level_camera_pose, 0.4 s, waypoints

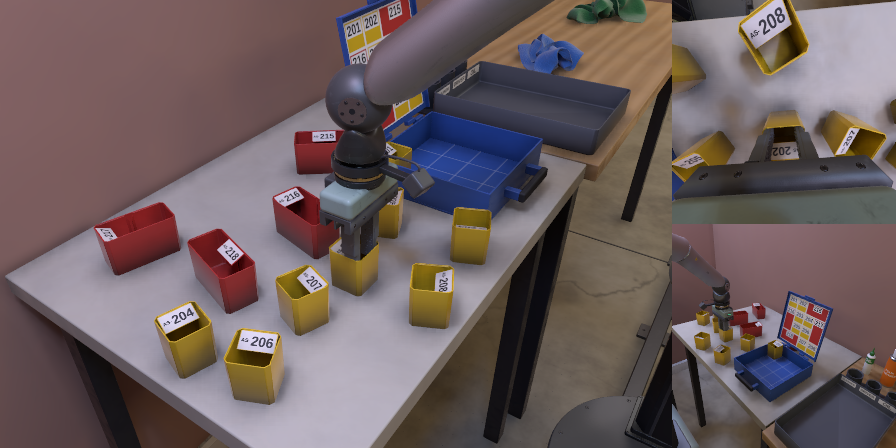R 17 488 628, 0 100 0, -58 0 -81, 29. Camera 540, -2 57 82, 100 3 0
R504622407500600500442500419029

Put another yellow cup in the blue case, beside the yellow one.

R506608411500600500442500419032
